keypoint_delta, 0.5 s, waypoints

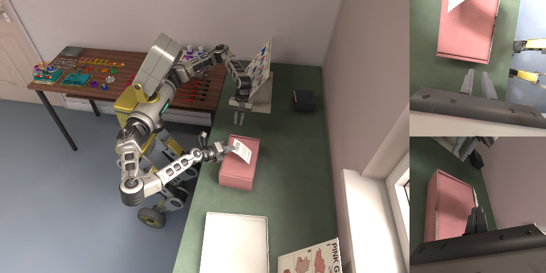R 75 995 805, 80 37 47, 49 -86 -14, 0. L 122 1021 998, -10 95 -29, -95 0 32, 18. Base. Camera 1942, -4 75 66, 100 5 0

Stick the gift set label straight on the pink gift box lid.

R503520493502495502498503503 L500500500 B500500500
